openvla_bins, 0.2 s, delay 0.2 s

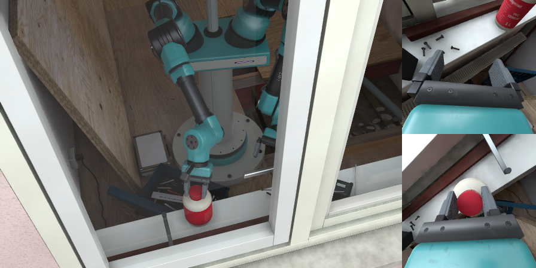R -18 196 1671, -6 95 32, -98 -12 17, 47. L 250 89 1828, -36 91 -19, -90 -29 33, 94. Camera 1549, -6 -65 -76

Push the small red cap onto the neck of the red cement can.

127 127 129 130 160 167 102 128 128 128 128 128 128 255
